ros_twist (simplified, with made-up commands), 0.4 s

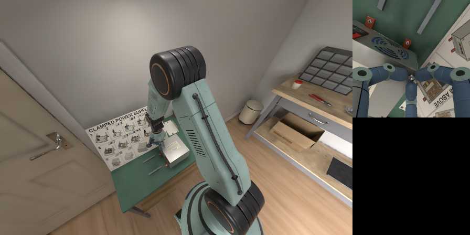R 426 26 89, 0 0 -100, 100 0 0, 14, tips 0 -15 133, 13 8 133, -13 8 133. Base. Camera 34 165 769, 56 -39 -73, -57 -82 0

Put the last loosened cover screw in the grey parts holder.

twist: {linear: {x: 0.000, y: 0.000, z: 0.000}, angular: {x: 0.00, y: 0.00, z: 0.00}}
gripper: {position: 0.000}
thumb: {thumb_x: 0.000, thumb_y: 0.011, thumb_z: -0.005}
index: {index_x: -0.013, index_y: -0.007, index_z: -0.007}
middle: {middle_x: 0.013, middle_y: -0.008, middle_z: -0.007}
cmd_vel: {linear: {x: 0.000, y: 0.000}, angular: {z: 0.000}}
